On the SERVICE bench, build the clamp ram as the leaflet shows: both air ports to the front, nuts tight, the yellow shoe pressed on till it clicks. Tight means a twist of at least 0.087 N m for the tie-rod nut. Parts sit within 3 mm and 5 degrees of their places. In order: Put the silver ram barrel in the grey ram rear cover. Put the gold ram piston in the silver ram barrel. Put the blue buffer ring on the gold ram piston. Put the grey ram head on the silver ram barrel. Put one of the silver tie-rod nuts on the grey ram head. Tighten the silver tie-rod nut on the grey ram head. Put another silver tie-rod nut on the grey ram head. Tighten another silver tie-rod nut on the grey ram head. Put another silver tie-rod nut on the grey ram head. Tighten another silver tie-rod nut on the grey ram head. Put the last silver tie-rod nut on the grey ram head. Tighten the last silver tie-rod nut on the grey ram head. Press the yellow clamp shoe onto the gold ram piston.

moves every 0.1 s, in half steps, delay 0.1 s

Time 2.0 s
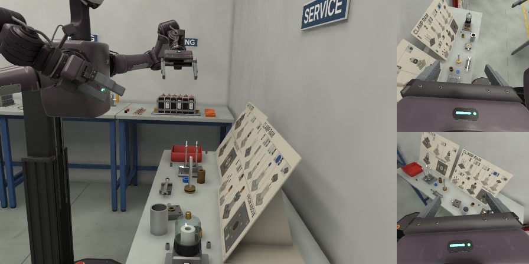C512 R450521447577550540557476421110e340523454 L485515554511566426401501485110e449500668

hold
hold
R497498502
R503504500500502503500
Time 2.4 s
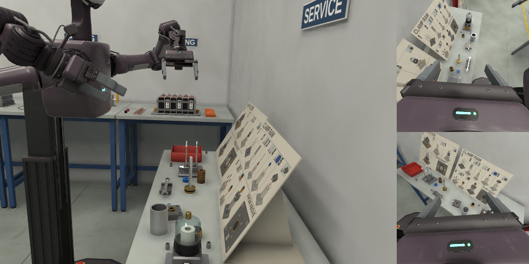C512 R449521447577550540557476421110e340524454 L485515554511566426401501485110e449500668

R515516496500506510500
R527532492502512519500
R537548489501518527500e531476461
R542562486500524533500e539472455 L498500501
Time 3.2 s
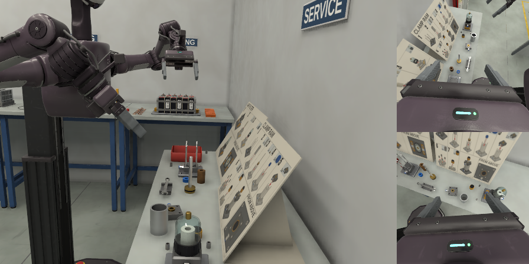C512 R466547440558580516535494406110e355512438 L485515554511566426401501485110e449500668

R534588489482538529500e579472455
R530582493478534524500e585476463
R525572496476530518500e584482469
R522562499477526510500e575490476
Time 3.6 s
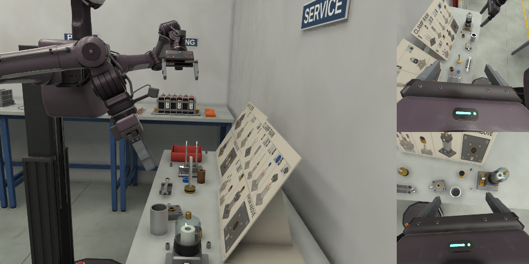C512 R474565438542590490512484402110e373507429 L485515554511566426401501485110e449500668

R515552503479522506500
R511538504481516502500
R506526505487510500500
R504514505492506499500
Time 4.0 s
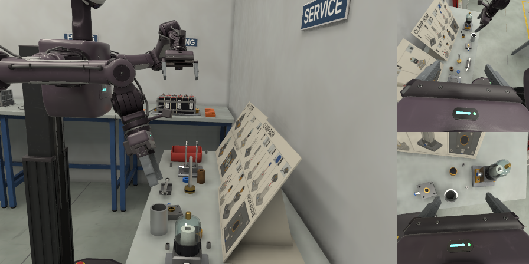C512 R477575438537589473500471404110e384506427 L485515554511566426401501485110e449500668

R501506504
hold
hold
hold
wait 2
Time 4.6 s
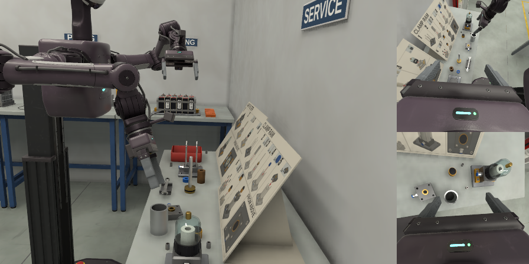C512 R478576439537588471499470405110e386506426 L485515554511566426401501485110e449500668

R495496504
hold
R497496502
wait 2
R499506506507510500500 L509504518504494502500
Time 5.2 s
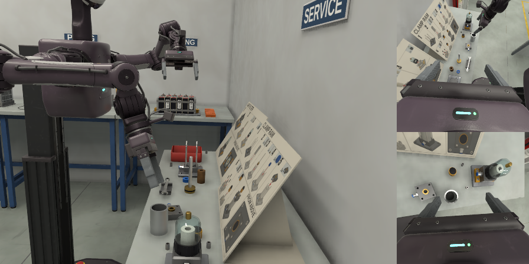C512 R477575439537588471499470405110e386506426 L485515554511566426401501485110e449500668

R501514512514522499500 L524510537509488506500
R504528515523538500500 L536514553518478507500
R502540516530552503464 L544518564528470507500e495450494
R501544514531556504500 L548520569530462507500e490434493
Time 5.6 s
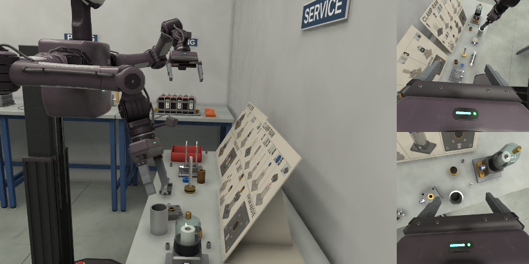C512 R478582442530593477472486405110e392507426 L493519565519576438405499470110e448495668

R500542513528552504500 L550518572530454507500e489430488
R497536510520540503500 L550520575526446508500e486434488
R496526505512526503500 L552518578518442507500e483442488
R498512504506512501500 L553518580510440507500e483452491
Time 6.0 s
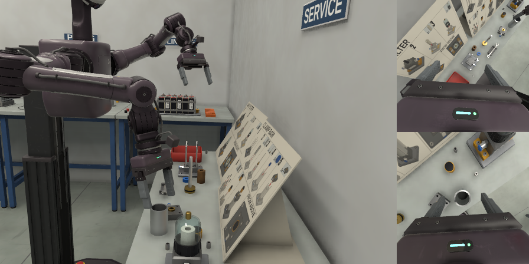C512 R478590443521597485443499418074e397508426 L506523580533587464424503436110e444481666

R498502504502504499500 L553518580506438508500e486456488
L553520580500438507500e487460487
L553520580498438504500e490468487
L555518582497440502500e502482486
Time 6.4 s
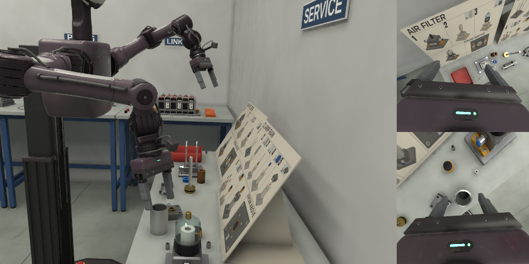C512 R478591443521597485442500419074e397508426 L519528598541590483462500407110e440472664

L555518582498446501500e512496486
L551518577500454500500e512492483
L545516566500464497500e511490484
L533510550502476496500
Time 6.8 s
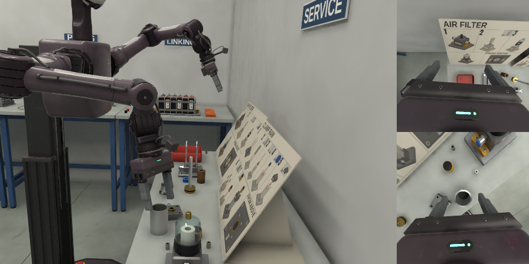C512 R479591443521597485442500419074e397508426 L531532614544590498497499400110e442470661

L521508534502486496500
L509504518
L500500507
hold
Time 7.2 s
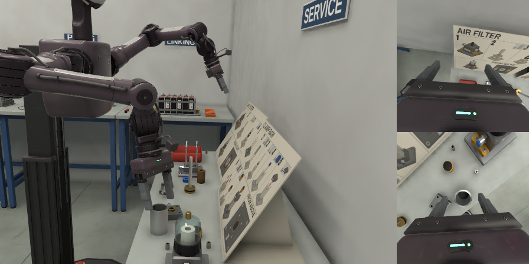C512 R478591443521597485442500419074e397508426 L534533619545589501504500400110e443471661

hold
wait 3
L494498502
hold
hold
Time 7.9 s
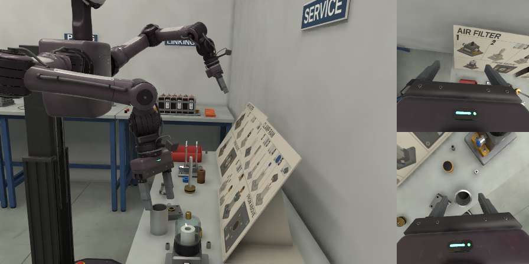C512 R478591443521597485442500419074e397508426 L534533619545589501503500400110e442471661

hold
R498514501
R498530501500498500500
R498532501
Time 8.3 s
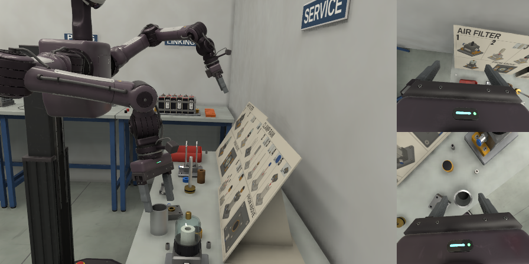C512 R478594443521597485442500418074e398508426 L534533619545589501503500400110e442471661

R498526501
R497514502
hold
hold
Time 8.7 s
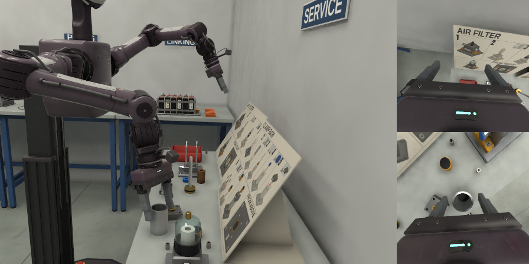C512 R478598443521597485443500418074e399508426 L534533619545589501503500400110e442471661

R498498501500500500460
R498498501500500500460
R498498501500500500460
hold
R497498502500500500460
R497498502500500500460
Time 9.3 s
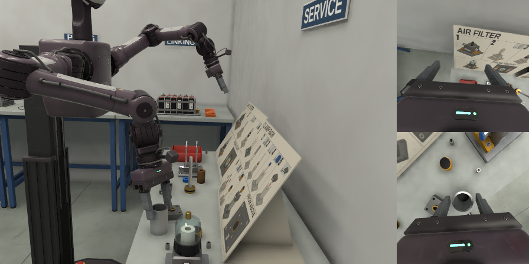C512 R478598443521597486443500418048e399508426 L534533619545589501503500400110e442471661

R498498501500500500490
R498498501500500500490
R498498501500500500490
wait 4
R498478507
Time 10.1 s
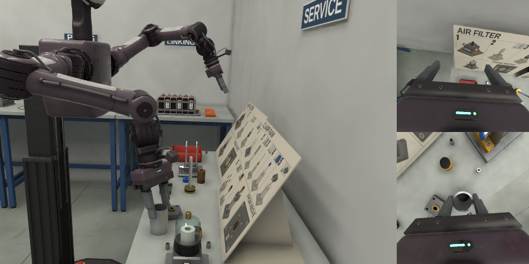C512 R478598443521597486443500418046e399508426 L534533619545589501503500400110e442471661

R495456516500498497500
R491442544505494494500
R487436573513490490500
R489440591519486488500
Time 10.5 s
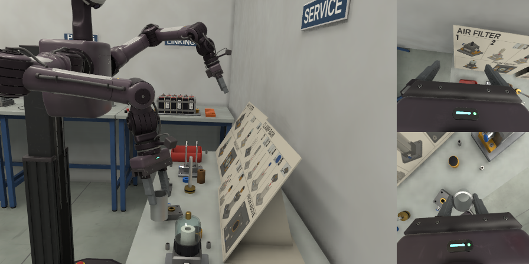C512 R477587452526596491447507416046e395507426 L534533618545589501503500400110e442471661

R491450600523482487500
R496456604527480487500
R500458606530480490500
R501460610528480494500
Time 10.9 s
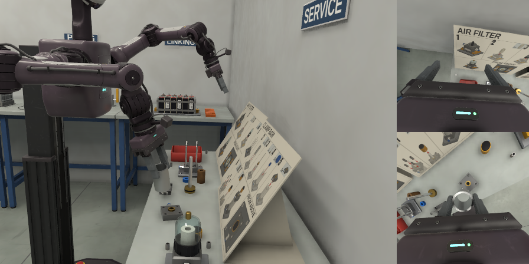C512 R477577475534593514460528412046e391506426 L534533619545589501503500400110e442471661

R503462613525478496500
R507464618518476501500
R508464620511476504500
R514468620505478506500e624498521
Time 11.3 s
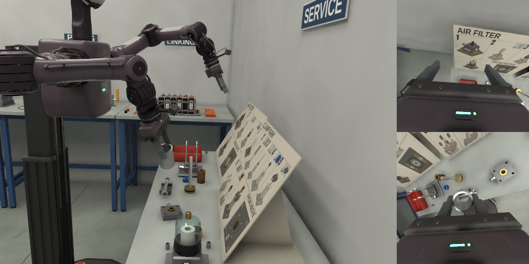C512 R479569500530590532476540412046e406508426 L534533619545589501503500400110e442471661

R517470618502478506500e634488534
R521472613494480505500
R521478607484482502500e648470578
R524480600476486498500e638436606
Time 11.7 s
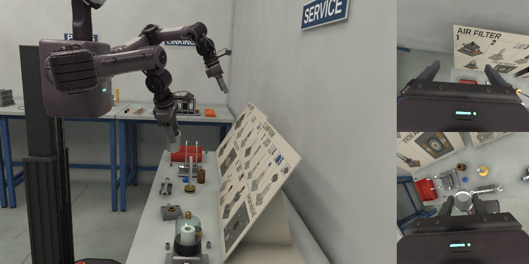C512 R484564525521593531488534407046e437503438 L534533619545589501503500400110e442471661

R528484592469488496500e620410627
R530486585467490493500e593398645
R531490584467492490500e565398654
R534496577474494492500e539416646
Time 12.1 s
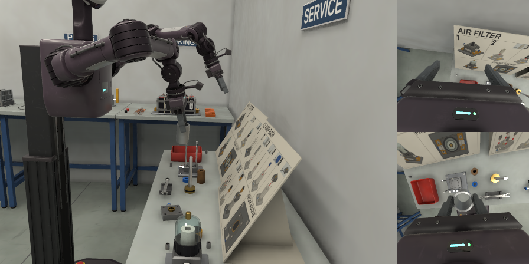C512 R492561544523597509496510401046e459481468 L534533619545589501503500400110e442471661

R531502567481494495500e519440627
R524508547490496497500e506464591
R515514529496496498500e502482556
R506510511e502494526
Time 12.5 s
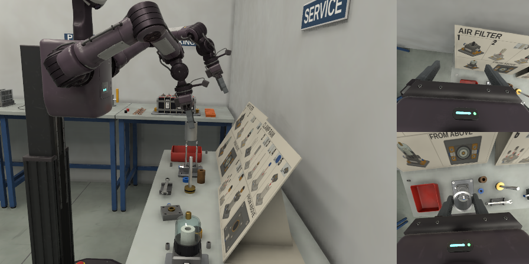C512 R498563556525597500499500400046e461472489 L534533619545589501503499400110e442471661

R500502500e502500509
hold
hold
hold
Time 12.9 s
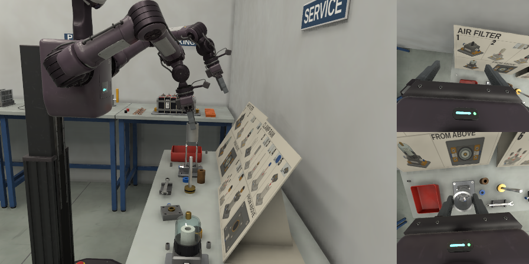C512 R499564556526597500500500400046e461471489 L534533619545589501503500400110e442471661

hold
R498500497
R496500495
hold
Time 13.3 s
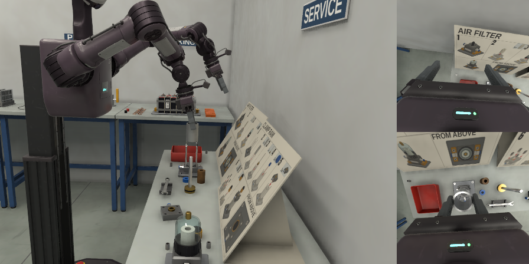C512 R499564556526597500500500400046e461471489 L534533619545589501503500400110e442471661

hold
hold
R498504497
R498512494
R498516494
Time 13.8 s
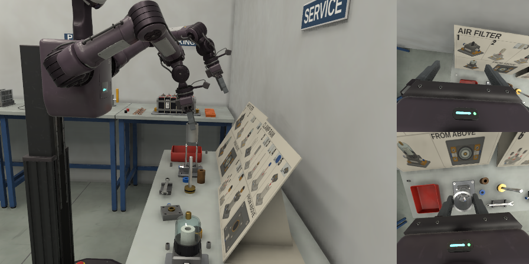C512 R499565556525597500500500400046e462472489 L534533619545589501503500400110e442471661

R499514496
R498508497
hold
hold
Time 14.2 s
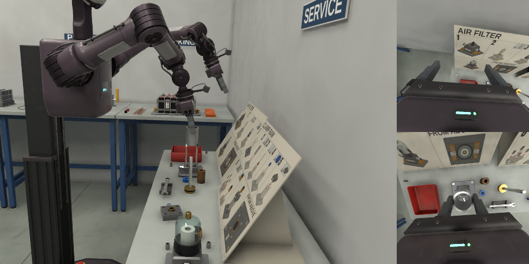C512 R499568556526597500500500400046e462473489 L534533619545589501503500400110e442471661

hold
R496516498
R498536497
R499550498
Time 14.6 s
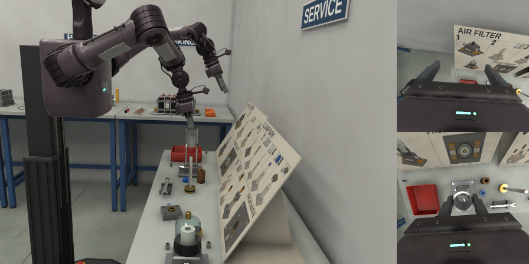C512 R499572556526597500500500400046e464475490 L534533619545589501503500400110e442471661

R499558498
R498560497
R496556498
R496542498e508522514
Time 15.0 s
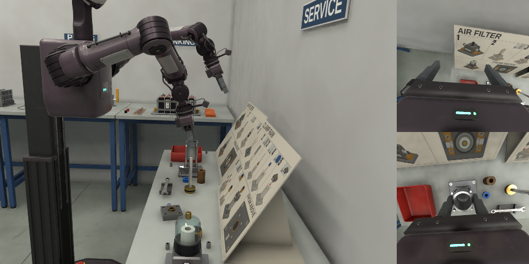C512 R499585556525597500500500400046e467483492 L534533619545589501503500400110e442471661

R497530500
R499514498
hold
R498498497
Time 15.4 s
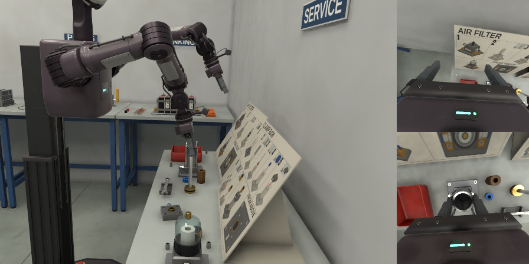C512 R499590556525597500500500400046e468485493 L534533619545589501503500400110e442471661

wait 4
R496496495
hold
hold
hold
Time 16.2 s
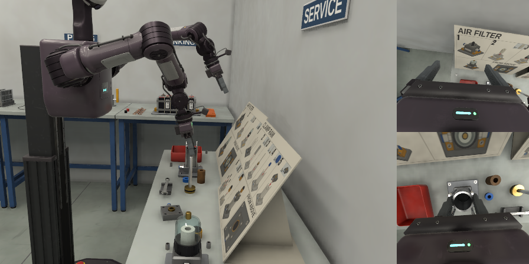C512 R499589556526597501500501400046e467485492 L534533619545589501503500400110e442471661

R499498496500500500513
hold
hold
hold
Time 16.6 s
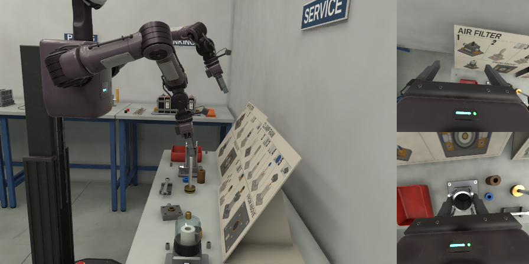C512 R499589555526597501500501400060e467485492 L534533619545589501503500400110e442471661

hold
R497500500
R497488500
R496466498
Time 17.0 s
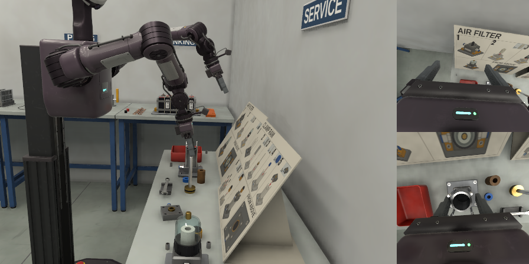C512 R499588555526597501500501400059e467484492 L534533619545589501503500400110e442471661

R498450497
R499442496
R497446480500500497500
R498456454501498494500
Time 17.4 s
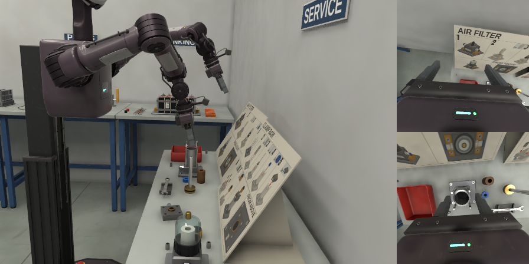C512 R499577554527596501500501400059e464478488 L534533619545589501503500400110e442471661

R500466424502496489476e471476426
R499474400502496483500e460482405
R498480386501494482500e449494388
R499486383499494483500e441504389
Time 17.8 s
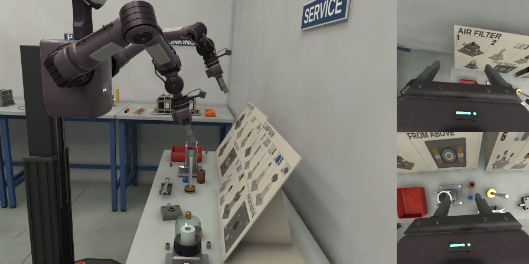C512 R499571534537593503504502400059e455474467 L534533619545589501503500400110e442471661

R498496388499494486500e437518397
R497506404499496488500e440540405
R499514426498498491500e454550427
R499522453498498494500e474548452
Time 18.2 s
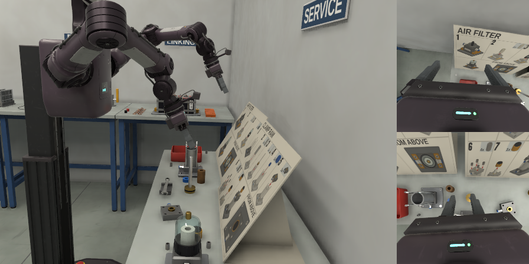C512 R498572512545589504507501400035e441482446 L534533619545589501503500400110e442471661

R499518476499500496500e488534474
R498510491e498512494
Re504502502
hold
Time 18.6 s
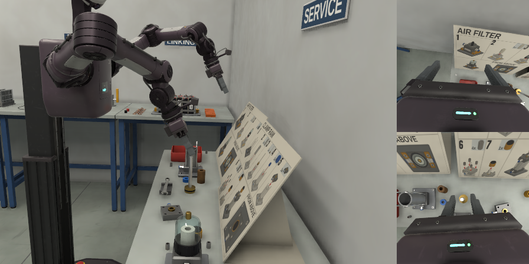C512 R498575509547588504508500400035e439486443 L534533619545589501503500400110e442471661

hold
R497510502
R498522504500498500500
R500530503
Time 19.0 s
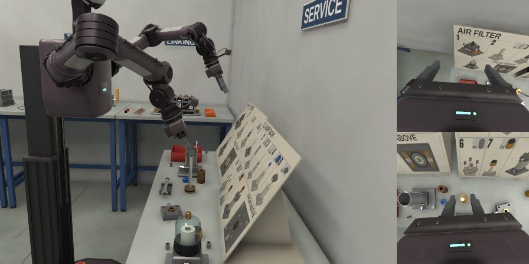C512 R498577510547588504508500400035e440487443 L534533619545589501503500400110e442471661

R498532501
R498526501e511526502
R496518501e507526500
R497508500e504518499
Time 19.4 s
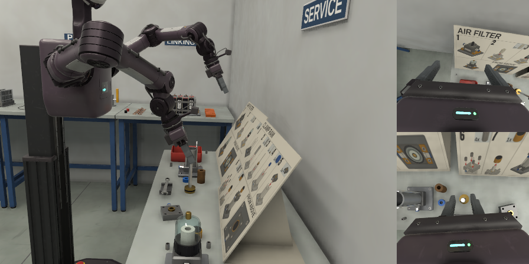C512 R498583510547588504508500400035e442491443 L534533619545589501503500400110e442471661

R497500500e503508500
Re502498503
R497500500500500500464
hold
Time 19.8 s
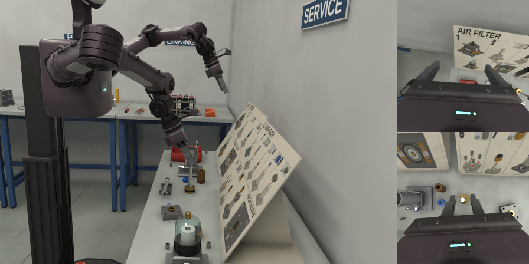C512 R498584510547588504508500400035e442492443 L534533619545589501503500400110e442471661

hold
hold
hold
hold
hold
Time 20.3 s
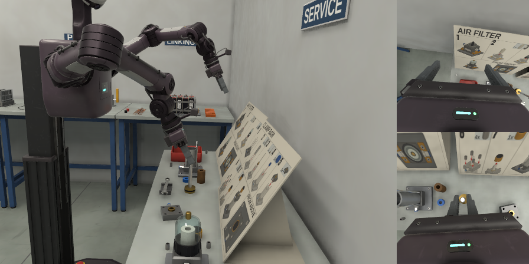C512 R498584510547588504508500400011e442492443 L534533619545589501503500400110e442471661

hold
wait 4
R500498503
hold
hold
